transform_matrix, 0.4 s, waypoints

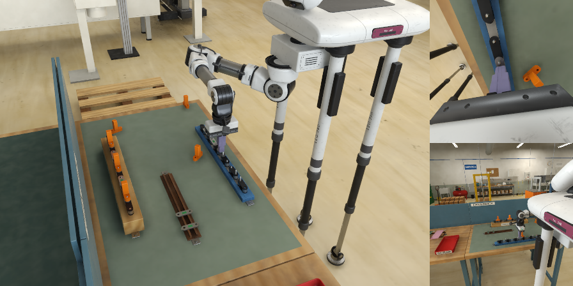R 540 118 917, 0 0 -100, 100 0 0, 0. Base. Camera 997 1178 1738, -31 -76 -57, -93 37 1
matrix: 0.003 1.000 0.002 0.540 1.000 -0.003 0.001 0.118 0.001 0.002 -1.000 0.917; gripper: 0.000
base: 0.000 0.000 0.000

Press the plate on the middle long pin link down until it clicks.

matrix: 0.003 1.000 0.002 0.540 1.000 -0.003 0.001 0.118 0.001 0.002 -1.000 0.902
